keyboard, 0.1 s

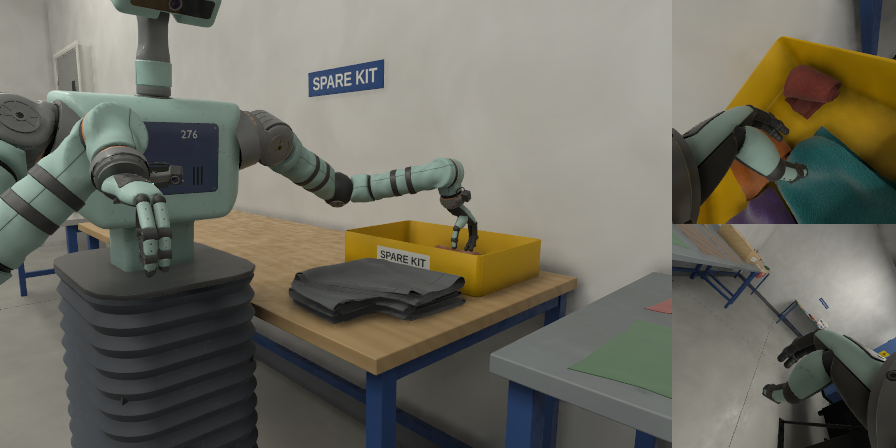R -199 128 519, 17 95 -26, 51 -31 -80, 37, tips 13 14 104, 17 64 105, 3 64 105. L 332 265 1263, -16 98 -14, -79 -21 -58, 48, tips 13 -9 105, 18 -70 106, 3 -70 106. Base. Camera 349, 0 16 99, 100 0 0

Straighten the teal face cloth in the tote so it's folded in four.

L> d1 f5 k2 j2
